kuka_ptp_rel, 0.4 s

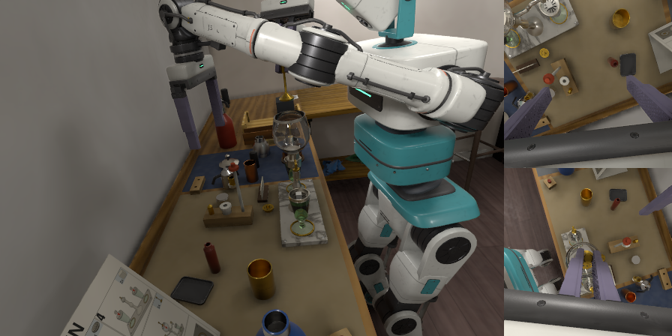R joints 122 30 -64 104 -62 98 -149, 345 -31 1283, 23 35 -91, 84 -54 1, 15. L joints 115 2 -90 38 105 -110 -166, 562 77 1189, 0 1 -100, 41 91 1, 128. Torso joints 384. Base. Camera 477 752 1430, 0 -88 -47, -98 9 -16

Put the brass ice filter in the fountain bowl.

R: PTP_REL {A1 -2.72, A2 1.03, A3 0.28, A4 3.01, A5 -0.84, A6 -1.97, A7 -1.90}
R: GRIP(11.2)
L: PTP_REL {A1 0.00, A2 0.20, A3 0.03, A4 0.28, A5 0.03, A6 0.04, A7 0.10}
